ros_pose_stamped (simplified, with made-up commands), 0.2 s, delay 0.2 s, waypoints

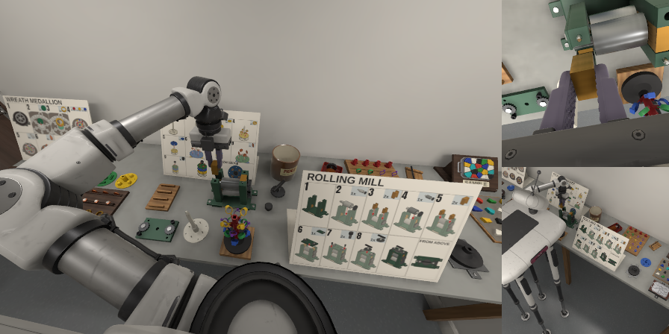R 625 188 1070, -12 0 -99, 3 -100 0, 20. Base. Head 9 46. Camera 250 12 1459, 69 10 -72, 15 -99 0
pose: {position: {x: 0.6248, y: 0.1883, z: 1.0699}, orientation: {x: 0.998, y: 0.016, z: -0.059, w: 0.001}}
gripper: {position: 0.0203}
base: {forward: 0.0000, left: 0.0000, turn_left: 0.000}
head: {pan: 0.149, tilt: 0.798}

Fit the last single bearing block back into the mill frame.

pose: {position: {x: 0.6240, y: 0.1877, z: 1.0589}, orientation: {x: 0.998, y: 0.016, z: -0.058, w: 0.001}}
gripper: {position: 0.0003}
base: {forward: 0.0000, left: 0.0004, turn_left: 0.000}
head: {pan: 0.147, tilt: 0.798}
